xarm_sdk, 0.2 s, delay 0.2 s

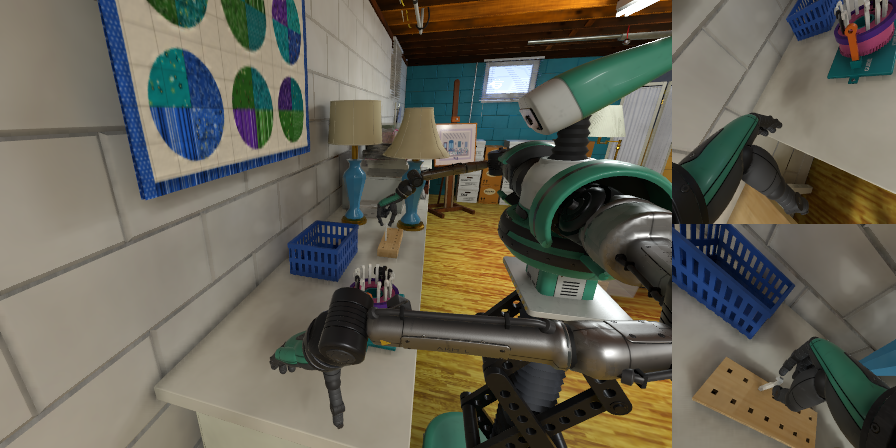R 458 -430 114, 0 -1 -100, 100 0 0, 8, tips 15 30 124, 16 63 126, 6 44 74, -10 40 66, -22 39 59. L 445 456 136, 0 1 -100, -77 63 1, 96, tips 15 17 120, 21 -111 122, 4 -112 123, -12 -112 118, -28 -109 99. Base. Camera 303 800 548, 28 -90 -34, -96 -29 -1
right.set_servo_cartesian([457.8, -429.5, 114.5, 179.8, 0.3, 90.0])
right.set_gripper_position(69)
right.move_thumb(14.6, 30.5, 124.4)
right.move_index(15.7, 63.0, 125.7)
right.move_middle(6.2, 43.5, 74.2)
right.move_ring(-9.9, 40.4, 66.2)
right.move_little(-21.7, 38.8, 59.5)
left.set_servo_cartesian([445.1, 455.6, 136.1, 179.7, 0.6, -129.4])
left.set_gripper_position(850)
left.move_thumb(14.6, 17.1, 120.4)
left.move_index(20.8, -110.9, 121.9)
left.move_middle(3.6, -111.5, 123.0)
left.move_ring(-12.5, -112.0, 118.5)
left.move_little(-28.4, -109.0, 98.7)
base.move(0.0, 0.0, 0.0)

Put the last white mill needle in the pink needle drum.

right.set_servo_cartesian([457.2, -430.0, 106.8, 179.8, 0.3, 90.2])
right.set_gripper_position(65)
right.move_thumb(14.4, 30.6, 124.4)
right.move_index(15.6, 62.2, 125.8)
right.move_middle(6.1, 43.4, 75.0)
right.move_ring(-9.9, 39.9, 66.4)
right.move_little(-21.5, 38.8, 59.5)
left.set_servo_cartesian([445.1, 455.5, 136.1, 179.7, 0.6, -129.4])
left.move_thumb(14.7, 17.4, 120.4)
left.move_middle(4.1, -111.4, 122.8)
left.move_ring(-12.5, -111.8, 118.5)
left.move_little(-28.3, -108.9, 98.8)
base.move(-0.1, 0.0, 0.0)
